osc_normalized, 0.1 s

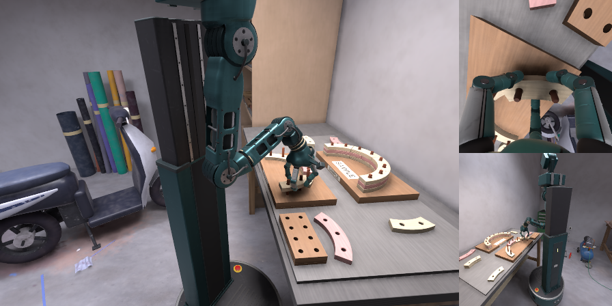R 201 228 88, 0 0 -100, -81 -59 0, 50, tips 0 -32 151, 26 15 150, -33 19 152. Base. Camera 449 -486 573, -56 70 -43, 79 61 -5

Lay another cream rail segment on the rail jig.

[0.000, 0.002, -0.042, 0.000, 0.000, 0.000, 0.53, 0.000, 0.000, 0.000, 0.006, 0.000, 0.000, 0.000, 0.000, 0.000, 0.000, 0.000, 0.000]
